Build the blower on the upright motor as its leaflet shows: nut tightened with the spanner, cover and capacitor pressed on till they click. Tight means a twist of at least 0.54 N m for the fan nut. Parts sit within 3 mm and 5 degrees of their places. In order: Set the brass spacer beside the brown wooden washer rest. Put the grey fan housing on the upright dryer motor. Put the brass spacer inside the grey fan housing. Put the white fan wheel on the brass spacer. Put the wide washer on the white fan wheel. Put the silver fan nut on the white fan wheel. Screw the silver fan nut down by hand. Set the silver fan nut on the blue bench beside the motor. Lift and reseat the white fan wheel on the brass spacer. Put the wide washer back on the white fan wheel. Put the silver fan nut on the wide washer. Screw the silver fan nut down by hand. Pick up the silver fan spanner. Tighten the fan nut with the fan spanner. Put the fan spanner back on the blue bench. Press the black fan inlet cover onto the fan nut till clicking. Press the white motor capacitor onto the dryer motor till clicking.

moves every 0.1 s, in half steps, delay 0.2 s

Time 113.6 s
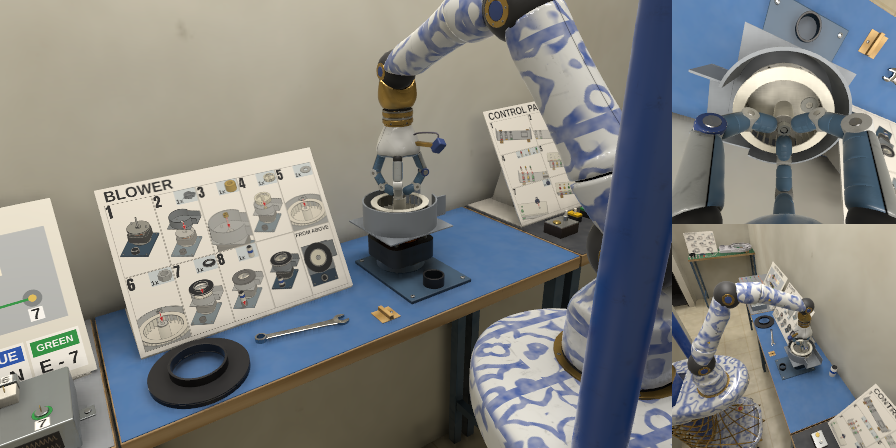C523 R529589499500600500417500444018t500483632i515509633m485509633e564501431

R500498500500474500500i495497500
Rt500504500i495497500m504497500
Rt500499500i499500499m504497500
Rt500500499i498499499m501500500
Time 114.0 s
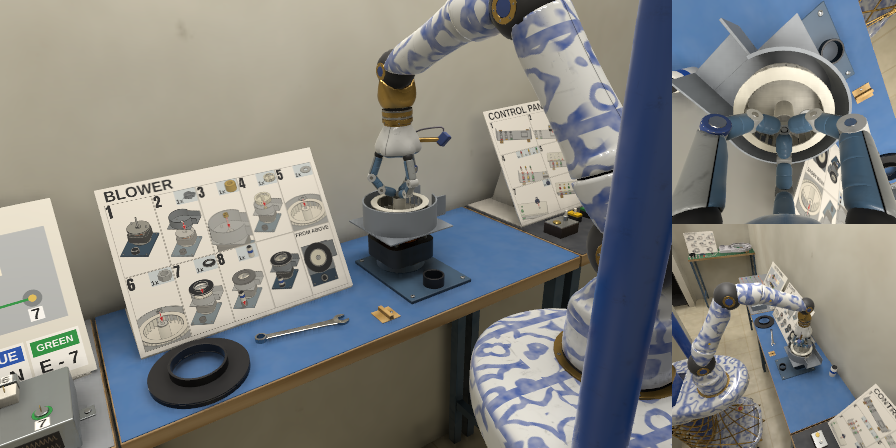C523 R529589499500600500439500421010t500487633i511506634m489506633e565501431

Rt500503498i495497496m504498497
Rt500506497i492496495m506497495
R502500501500506500500
R502500501500544500500t500504498
R500502500500588500500
R500502500501610498500i493495495m506496496
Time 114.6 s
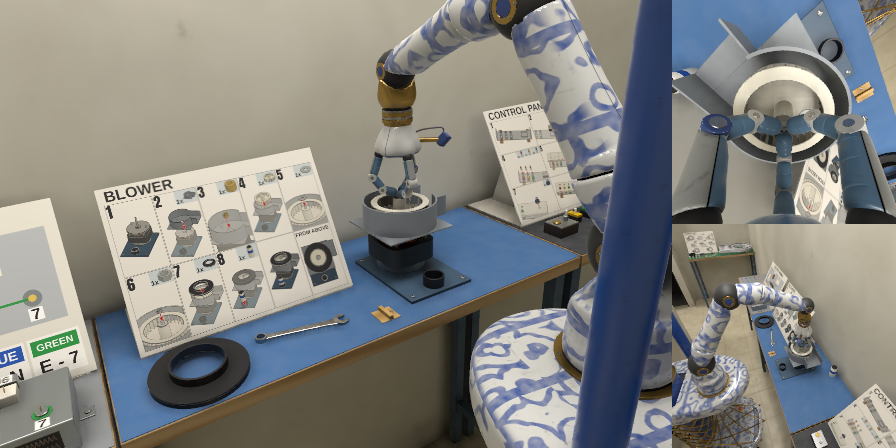C523 R529589500500600500428500430008t500488632i511506633m490506632e565501431

R500500500501616498500t500504497i492495494m507496495
R500500500500618500500t500505497i491495494m508495494e477504488
R502500501500618500500t500506496i491495493
R502500501501616498500
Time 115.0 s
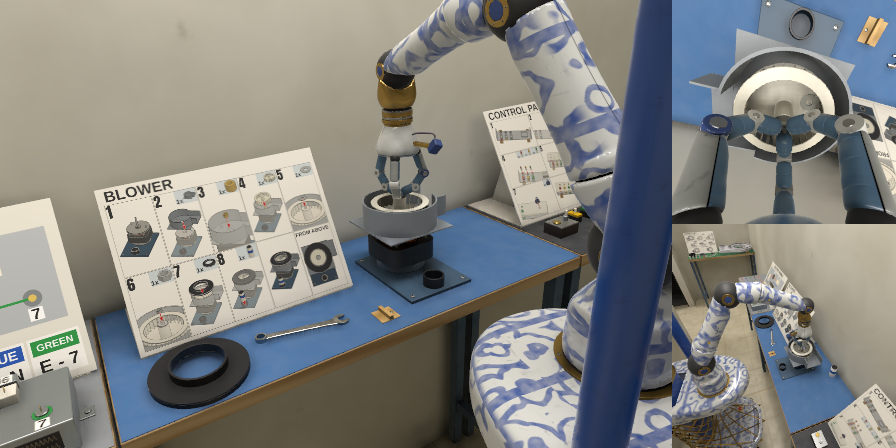C523 R529589499501600500400501497008t500488632i511506633m490506632e561501429

R502502501501616498500
R500502500500616500500
R500500500500616500500
R502500501501616498500e474508488
